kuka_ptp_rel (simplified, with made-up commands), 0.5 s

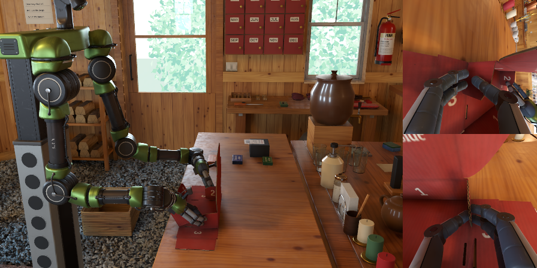R joints 0 -11 103 56 -60 47, 558 -123 863, 79 10 -61, 13 -99 0, 0, tips 0 -6 143, 12 7 144, -12 8 147. L joints 17 6 76 90 -88 64, 573 150 859, 45 -65 -61, -1 -69 72, 5, tips 0 11 145, 12 -10 146, -12 -11 147. Torso joints 654. Base. Camera 716 -1502 1650, -11 95 -30, 99 11 -1

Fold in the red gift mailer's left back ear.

R: PTP_REL {A1 -0.06, A2 0.03, A3 -0.02, A4 -0.05, A5 0.04, A6 0.05}
L: PTP_REL {A1 -9.42, A2 -4.23, A3 4.78, A4 2.29, A5 17.43, A6 0.18}
L: GRIP(7.9)
L: SET_thumb({thumb_x 0.0, thumb_y 1.5, thumb_z 0.7})
